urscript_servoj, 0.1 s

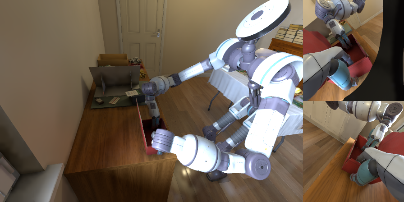R joints 77 26 -49 94 74 -79 -37, 711 16 26, 0 -2 -100, 6 100 -2, 11, tips 21 52 152, 30 83 154, 6 84 154. L joints 68 33 -23 86 79 -96 -63, 741 230 27, -1 -3 -100, 1 100 -3, 28, tips 22 -36 152, 30 -84 154, 6 -86 154. Torso joints 400. Base. Camera 926 737 726, -21 -80 -56, -97 23 4
servoj([1.3464, 0.4509, -0.8526, 1.6431, 1.2881, -1.3799, -0.6544]) # right
rq_move(231) # right
set_thumb([0.021, 0.052, 0.152]) # right
set_index([0.030, 0.083, 0.154]) # right
set_middle([0.006, 0.084, 0.154]) # right
servoj([1.1826, 0.5741, -0.4053, 1.5003, 1.3870, -1.6743, -1.1071]) # left
rq_move(194) # left
set_thumb([0.022, -0.036, 0.152]) # left
set_index([0.030, -0.084, 0.154]) # left
set_middle([0.006, -0.086, 0.154]) # left
set_torso([0.400])
set_base([0.000, 0.000, 0.0000])

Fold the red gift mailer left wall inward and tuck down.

servoj([1.3722, 0.4620, -0.8156, 1.7127, 1.3087, -1.3939, -0.6184]) # right
rq_move(173) # right
set_thumb([0.021, 0.033, 0.153]) # right
set_index([0.030, 0.094, 0.155]) # right
set_middle([0.006, 0.094, 0.154]) # right
servoj([1.1970, 0.5782, -0.4284, 1.5063, 1.3581, -1.6868, -1.0902]) # left
rq_move(229) # left
set_thumb([0.022, -0.041, 0.151]) # left
set_index([0.030, -0.079, 0.153]) # left
set_middle([0.006, -0.083, 0.153]) # left
set_base([0.000, 0.000, -0.0001])
